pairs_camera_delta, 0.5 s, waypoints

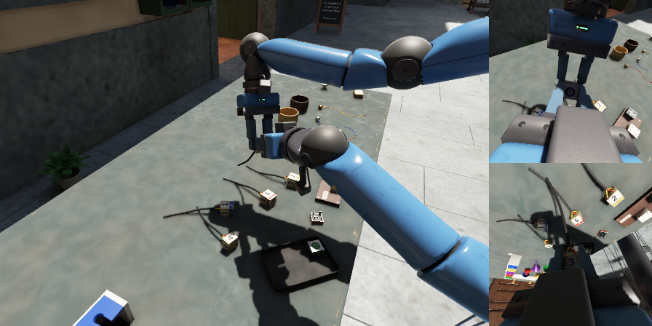R 39 -46 720, 6 98 18, 95 -11 30, 30. L 52 -48 682, -35 -11 93, 93 -10 34, 28. Camera 550, 1 -81 -58

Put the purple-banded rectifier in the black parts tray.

R: position x=-3 y=+0 z=+3 rotation rx=+0.8 ry=-0.1 rz=+0.5 grip=-14 | L: position x=-4 y=-1 z=-8 rotation rx=+0.6 ry=+3.4 rz=-0.2 grip=-12
